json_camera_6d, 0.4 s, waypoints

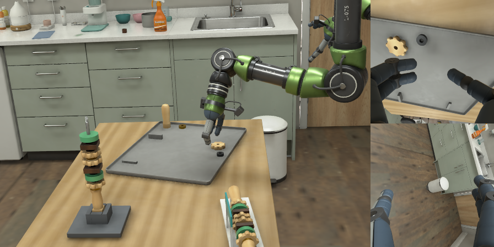R 482 -310 1979, -42 28 86, 15 -92 37, 126, tips 0 -75 146, 12 74 147, -12 74 147. L 76 48 1581, -8 85 51, -32 46 -82, 44, tips 0 31 130, 12 -30 131, -12 -30 131. Base. Camera 675, -6 -93 -35
{"right": {"position": [0.482, -0.310, 1.979], "rotation": [-0.895, -0.281, -0.347, 0.146, -0.919, 0.366], "gripper": 0.126, "thumb": [0.000, -0.075, 0.146], "index": [0.012, 0.074, 0.147], "middle": [-0.012, 0.074, 0.147]}, "left": {"position": [0.076, 0.048, 1.581], "rotation": [0.943, 0.232, -0.239, -0.323, 0.464, -0.825], "gripper": 0.044, "thumb": [0.000, 0.031, 0.130], "index": [0.012, -0.030, 0.131], "middle": [-0.012, -0.030, 0.131]}, "base": [0.000, 0.000, 0.000]}

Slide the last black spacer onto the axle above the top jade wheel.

{"right": {"position": [0.482, -0.310, 1.978], "rotation": [-0.895, -0.277, -0.350, 0.139, -0.918, 0.372], "gripper": 0.126, "thumb": [0.000, -0.075, 0.146], "index": [0.012, 0.074, 0.147], "middle": [-0.012, 0.074, 0.147]}, "left": {"position": [0.116, 0.052, 1.640], "rotation": [0.940, 0.238, -0.244, -0.332, 0.476, -0.814], "gripper": 0.044, "thumb": [0.000, 0.032, 0.130], "index": [0.012, -0.030, 0.131], "middle": [-0.012, -0.030, 0.131]}, "base": [0.000, 0.000, -0.001]}
